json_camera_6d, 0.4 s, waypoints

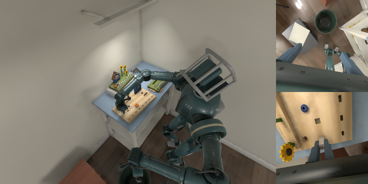R -136 180 1179, 5 66 75, 74 48 -48, 13. L 3 421 726, 6 66 75, -7 -75 66, 110. Base. Camera 1060, -6 -66 -75
{"right": {"position": [-0.136, 0.180, 1.179], "rotation": [0.672, -0.576, 0.465, 0.738, 0.477, -0.477], "gripper": 0.013}, "left": {"position": [0.003, 0.421, 0.726], "rotation": [-0.996, 0.089, -0.004, -0.069, -0.745, 0.663], "gripper": 0.110}, "base": [0.000, 0.000, 0.000]}

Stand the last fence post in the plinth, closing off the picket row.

{"right": {"position": [-0.125, 0.138, 1.148], "rotation": [0.666, -0.578, 0.471, 0.744, 0.473, -0.472], "gripper": 0.000}, "left": {"position": [0.003, 0.421, 0.726], "rotation": [-0.996, 0.089, -0.004, -0.069, -0.745, 0.663], "gripper": 0.110}, "base": [0.000, 0.000, 0.000]}
